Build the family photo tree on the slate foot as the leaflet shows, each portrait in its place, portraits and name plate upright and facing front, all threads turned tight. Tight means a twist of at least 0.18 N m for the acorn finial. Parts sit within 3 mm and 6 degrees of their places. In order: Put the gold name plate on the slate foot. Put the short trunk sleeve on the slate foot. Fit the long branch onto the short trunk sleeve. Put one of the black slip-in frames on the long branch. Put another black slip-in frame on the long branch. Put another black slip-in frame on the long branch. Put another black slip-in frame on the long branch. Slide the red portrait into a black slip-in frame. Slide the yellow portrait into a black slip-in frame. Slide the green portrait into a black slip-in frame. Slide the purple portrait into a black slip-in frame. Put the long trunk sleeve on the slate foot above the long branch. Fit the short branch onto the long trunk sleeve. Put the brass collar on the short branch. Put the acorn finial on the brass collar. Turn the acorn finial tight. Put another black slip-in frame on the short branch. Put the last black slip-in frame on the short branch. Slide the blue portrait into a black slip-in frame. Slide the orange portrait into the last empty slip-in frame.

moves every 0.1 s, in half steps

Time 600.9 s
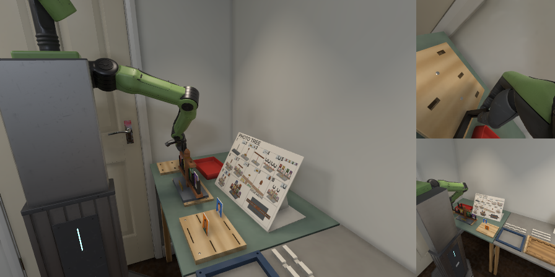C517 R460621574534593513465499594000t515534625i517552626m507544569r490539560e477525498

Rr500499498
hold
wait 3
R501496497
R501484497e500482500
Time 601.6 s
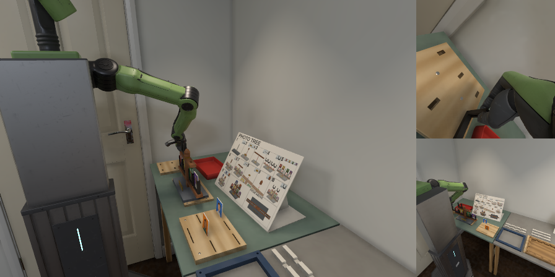C517 R460621574534593513465500594000t515534625i517552626m507544569r490538558e477524498

R502468499e500472496
R501462497e500464496
R499470498e499472498
R499486498e500486500
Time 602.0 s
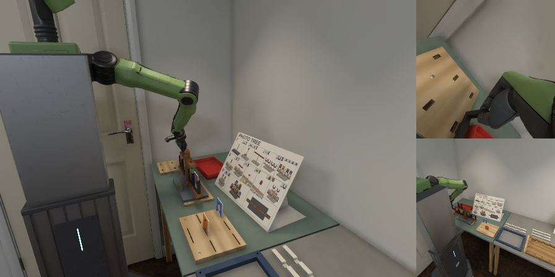C517 R460615574534593513465500594000t515533625i517552626m507544569r490538558e477518497

hold
hold
hold
hold
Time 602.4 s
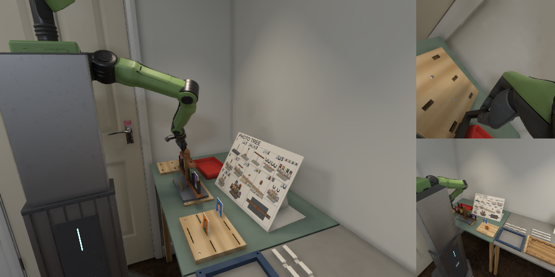C517 R460614574534593513465500594000t515533625i517552626m507544569r490538558e477518497

R487484509502498496500
R470468517503494493500
R453450523504490488500
R444440524506488484500
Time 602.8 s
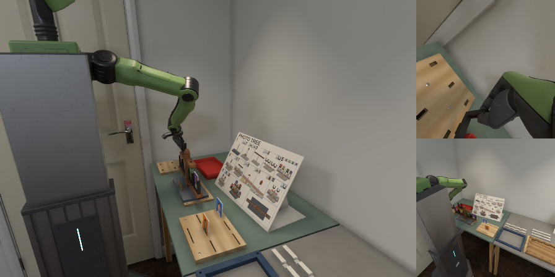C517 R455608577538591516461500592000t515533625i517552626m507544569r490538558e478514501

R439432520506488484500
R438430514506488484500
R439430508507486481500
R442430502507486481500
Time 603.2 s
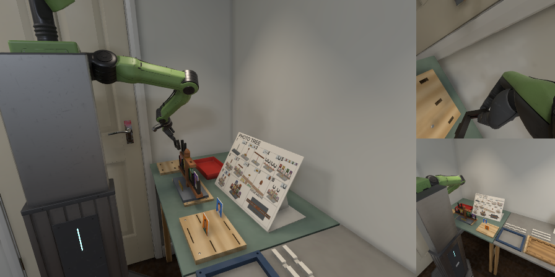C517 R442593581547585525453501588000t515533625i517552626m507544569r490538558e477507509

R442428495507486481500
R445428488507486481500
R450432485508488483500
R456436480506490484500
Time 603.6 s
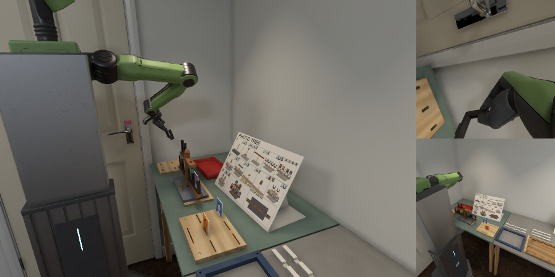C517 R431577579555576534444503583000t515533625i517552626m507544569r490538558e475500516

R466446481506490487500
R476460485503492491500
R487478491501496494500
Re495492508
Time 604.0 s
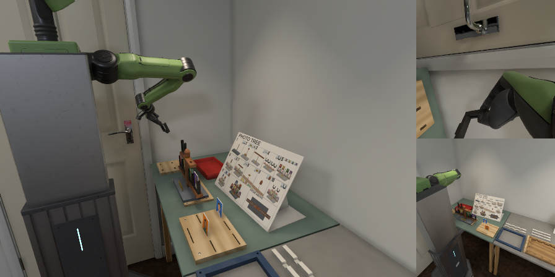C517 R425568576559571539440505580000t515533625i517552626m507544569r490538558e473493522

hold
hold
hold
R499500498 B500500495
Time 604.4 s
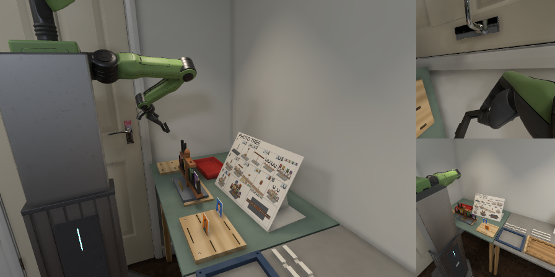C517 R425568576558571539440505580000t515533625i517552626m507544569r490538558e473493521

B500500485
B500500473
B500500463
B500500453
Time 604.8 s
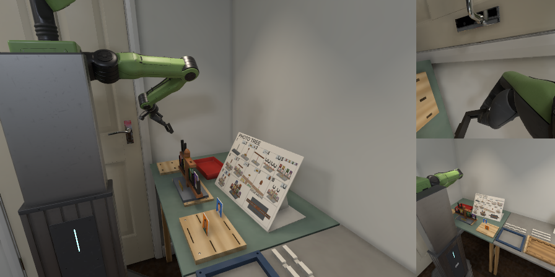C517 R434568572561571535446505584000t515533625i517552626m507544569r490538558e478493514

R502500499 B500500445
B500500437
B500500431
B500500425
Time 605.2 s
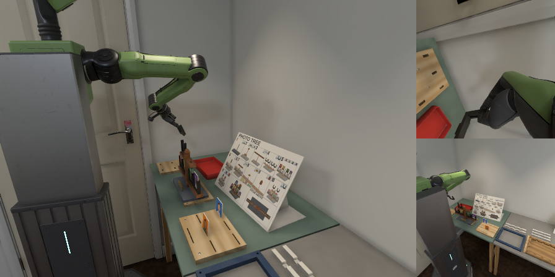C517 R456569558567571523462505592000t515533625i517552626m507544569r490538558e489493493

B500500422
R501500498500502500500 B500500419
B500500419
B500500419
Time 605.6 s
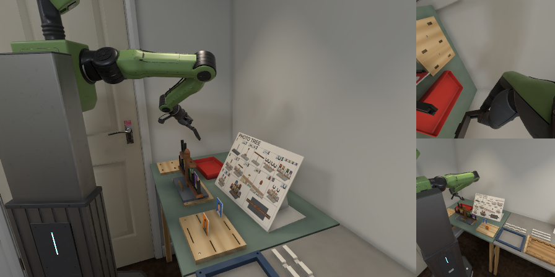C517 R480569534570571507486505599000t515534625i517552626m507544569r490538558e496492464

B499500422
B499500425
R498498499 B500500430
Re498516489 B500500436
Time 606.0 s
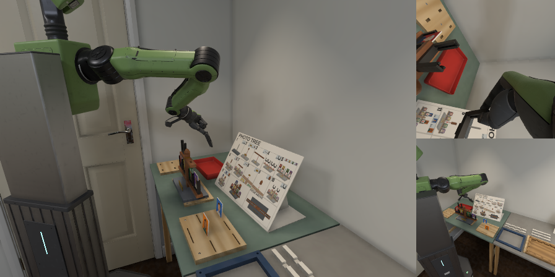C517 R497568506570571491508505600000t515534625i517552626m507544569r490538558e497492435

Re496518484 B500500444
Re494522482 B500500452
R498500502e495520483 B500500462
Re494520485 B500500473
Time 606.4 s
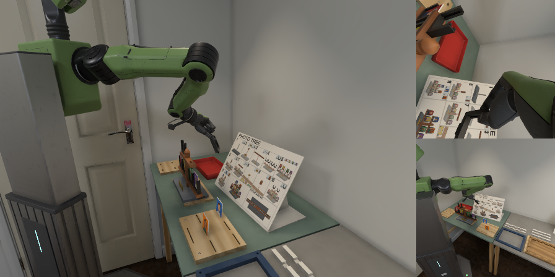C517 R505568487568571481523505597000t515534625i517552626m507544569r490538558e495491417

R497500504500498500500 B500500484
hold
hold
B500500500
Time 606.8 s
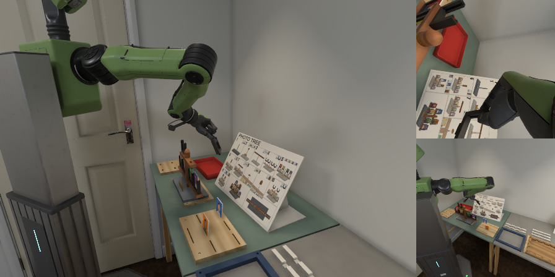C517 R506568483567571479524505597000t515534625i517552626m507544569r490538558e493493412

R500496500
R500488500e500488500
R500484500e498488496
R500488500e498492496
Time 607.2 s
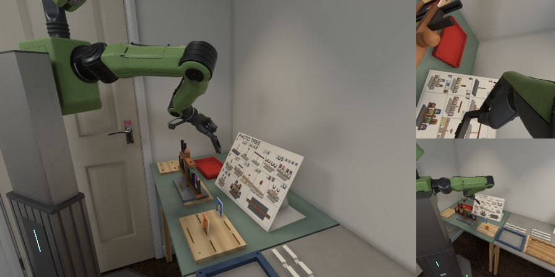C517 R506566483567571479524505597000t515534625i517552626m507544569r490538558e493491412

hold
hold
R487506507500494504500
R472512515501486510500
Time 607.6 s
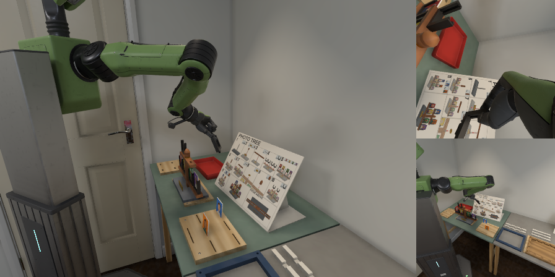C517 R505567484567572481523505597000t515534625i517552626m507544569r490538558e493490412

R455518521500478516500
R445524522500472520500
R439524524500470522500
R436522519502470522500
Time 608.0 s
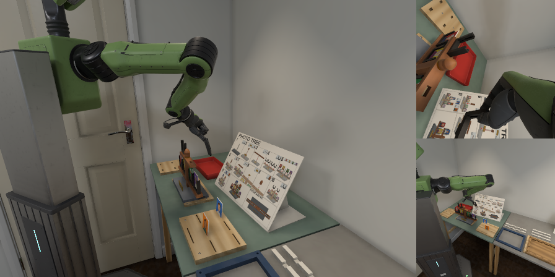C517 R496571488561579491506507600000t515534625i517552626m507544569r490538558e494488414

R432520517499470524500
R432518513499472524500
R441514510500476520500
R449512507500480518500
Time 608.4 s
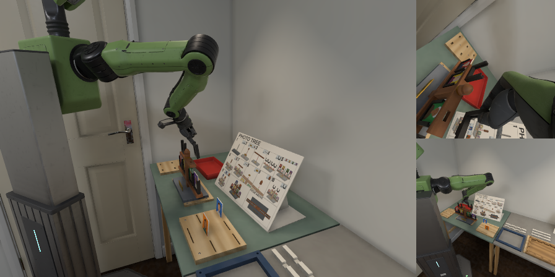C517 R480575492546589503482506598000t515534625i517552626m507544569r490538558e495487416

R462508502500486514500
R474504501501490510500
R486502500
hold
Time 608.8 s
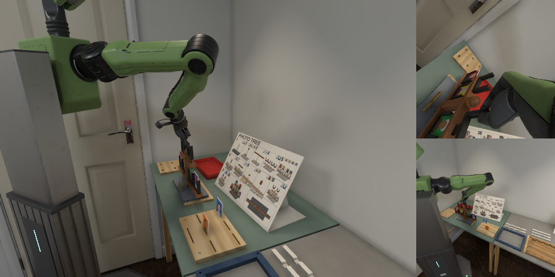C517 R473576492539592507474504596000t515534625i517552626m507544569r490538558e495487416

hold
hold
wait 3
R502504500500500502500
R502508498500500504500
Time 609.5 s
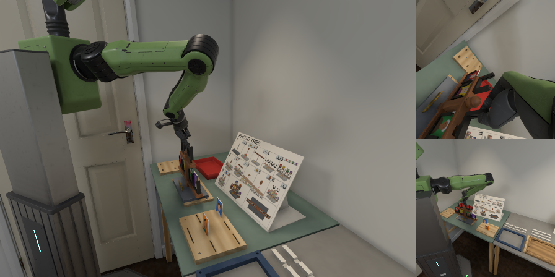C517 R474577492538592507474504596000t515534625i517552626m507544569r490538558e495487416

R502508498500500504500
R500506498
R502506500502500502500
R504506500
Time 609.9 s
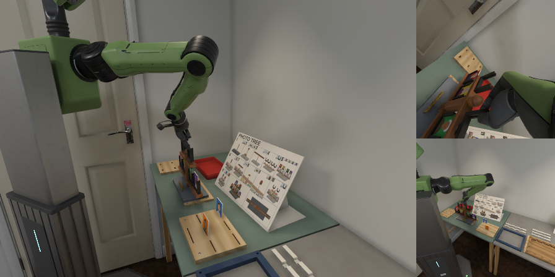C517 R474579492536593507474502597000t515534625i517552626m507544569r490538558e495488415

R502504500502500502500
R500504500
hold
hold
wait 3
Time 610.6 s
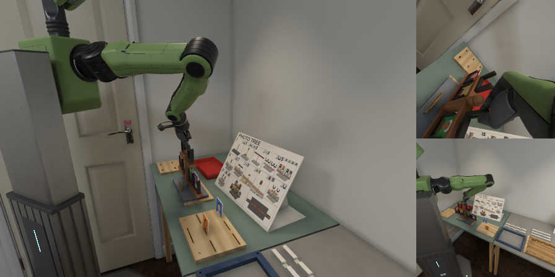C517 R474579492535593508474502596000t515534625i517552626m507544569r490538558e494489414

R500504500502500502500
R500510498
R502508498502500502500
R500506498502500502500
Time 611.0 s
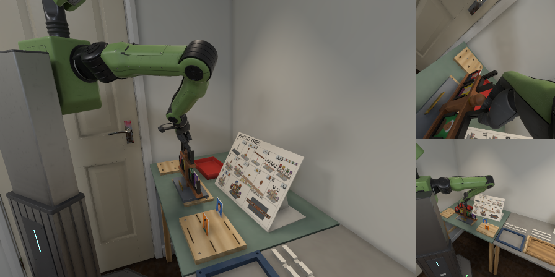C517 R474581492534594509474500597000t515534625i517552626m507544569r490538558e494491412

R500502500
hold
hold
Rt501508498i501494498
Rt501500500i500501500
